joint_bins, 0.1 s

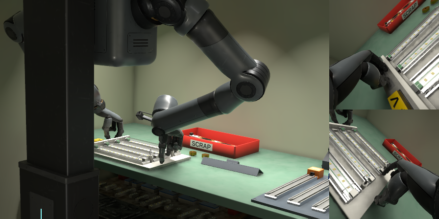R joints 35 38 -97 108 -13 -59 99, 364 24 895, 1 11 -99, 95 31 4, 45, tips 17 4 122, 27 87 124, 6 44 75, -13 40 66. L joints 7 80 -64 99 -18 -13 96, 425 362 889, 0 0 -100, -98 18 0, 16, tips 16 -31 123, 25 -63 124, 6 -63 124, -13 -40 67. Torso joints 856. Base. Camera -888 -1036 1331, 75 64 -16, 65 -76 2

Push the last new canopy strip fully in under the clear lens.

128 133 128 130 126 131 129 134 128 128 128 128 128 127 128 128 128 128 128 128 128 128 127 128 128 127 128 45 128 128 128 128 128 128 128 128 128 128 128 128 129 128 128 128
